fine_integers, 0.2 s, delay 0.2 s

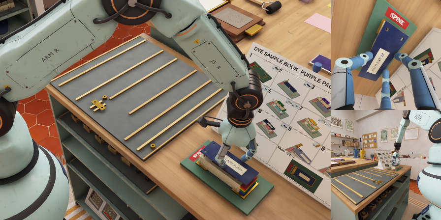R 438 -333 84, 9 2 -100, 100 1 9, 54, tips 0 -42 147, 27 16 153, -28 15 152. Base. Camera -174 -639 880, 53 48 -70, 70 -72 3
43845,-33257,8360,21748,21901,1219,5432,0,-4207,14652,2724,1609,15261,-2773,1550,15159,0,0,0

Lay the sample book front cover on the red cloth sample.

43782,-33265,7808,21740,21914,1234,3975,0,-2956,14380,2587,997,15156,-2651,753,15027,-4,13,1
